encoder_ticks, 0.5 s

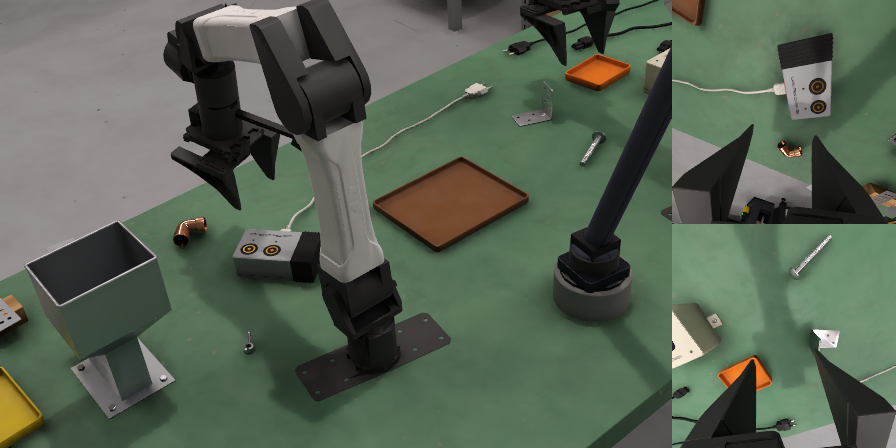R joints 0 30 70 85 89 1, 399 -296 114, -8 3 -100, 1 100 2, 75. L joints -10 5 100 66 89 19, 348 333 114, 15 1 -99, -47 88 -6, 75. Camera -705 630 828, 75 -30 -59, -44 -89 -11
2047,2386,2840,3019,3056,2055,75,1935,2104,3189,2802,3059,2260,75

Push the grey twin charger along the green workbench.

2047,2386,2840,3019,3056,2055,75,1829,1952,3398,2669,3054,2425,75
